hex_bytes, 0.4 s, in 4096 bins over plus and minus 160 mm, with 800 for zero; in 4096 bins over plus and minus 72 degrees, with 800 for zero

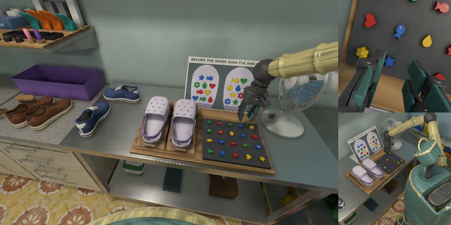R 367 497 527, 0 100 -1, -99 0 13, 35. Base. Camera 614, 0 67 74, 100 0 0

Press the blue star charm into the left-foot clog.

6F07A8A3080780479FAFA800800800
